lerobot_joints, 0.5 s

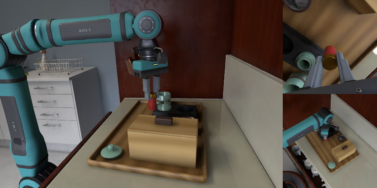R joints -4 -6 95 0 91 -136, 597 39 113, 0 0 -100, -64 -77 1, 26. Camera 736 -555 311, -27 91 -30, 96 27 -6
{"j1.pos": -4.3, "j2.pos": -5.5, "j3.pos": 94.8, "j4.pos": -0.3, "j5.pos": 90.8, "j6.pos": -135.8, "grip.pos": 24}

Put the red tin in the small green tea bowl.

{"j1.pos": -11.1, "j2.pos": -1.8, "j3.pos": 90.0, "j4.pos": 0.1, "j5.pos": 91.6, "j6.pos": -129.0, "grip.pos": 19}
